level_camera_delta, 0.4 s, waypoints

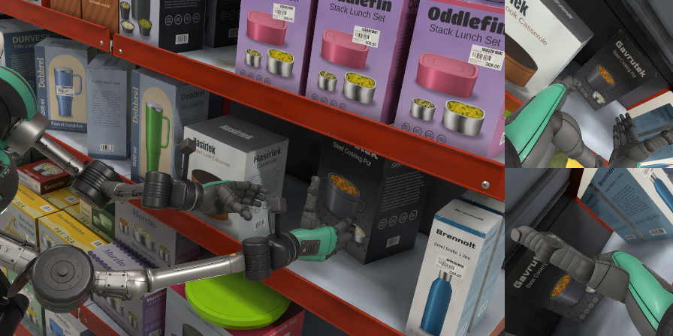R 199 570 1050, 17 3 99, 98 5 -17, 76, tips 123 19 41, 23 111 122, 4 108 126, -12 104 122, -29 103 103. L 74 559 1048, 95 21 -25, -21 -17 -96, 96, tips 15 36 106, 21 -130 107, 4 -130 108, -12 -131 105, -31 -125 83. Camera 1832, 4 41 91, 100 -10 0

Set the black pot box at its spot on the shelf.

R500500500500500500499t501500500i500500499m500500500r500500500l501501499 L588486586514456492500t500500500i500500500m500500500r500500500l500500501
